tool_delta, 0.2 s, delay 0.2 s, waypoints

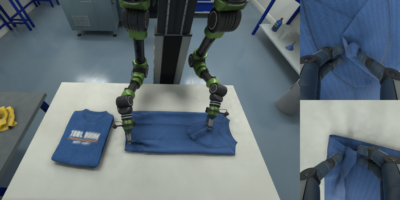R -125 842 313, 0 93 -37, -24 36 90, 27, tips 0 -23 146, 12 21 147, -12 22 147. L 373 838 397, -1 93 -37, -37 -35 -86, 26, tips 0 23 146, 12 -20 146, -12 -19 146. Base. Camera 1677, 0 81 58, 100 0 0

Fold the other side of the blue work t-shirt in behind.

R500502499466491501503t500498500i500502500m500501500 L501498499532488499505t500501500i500496500m500496500 B500500500
